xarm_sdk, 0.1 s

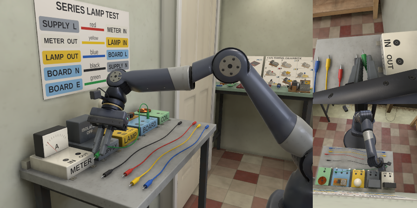R 613 281 66, -8 60 -79, 97 21 6, 11. Base. Camera 156 805 356, 45 -86 -22, -89 -46 0
arm.set_servo_cartesian([613.0, 281.4, 66.4, 175.4, -37.2, 105.2])
arm.set_gripper_position(89)
base.move(0.0, 0.0, 0.0)

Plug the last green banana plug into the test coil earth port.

arm.set_servo_cartesian([621.0, 231.4, 95.1, 169.9, -29.2, 114.5])
arm.set_gripper_position(0)
base.move(0.0, 0.1, 0.0)
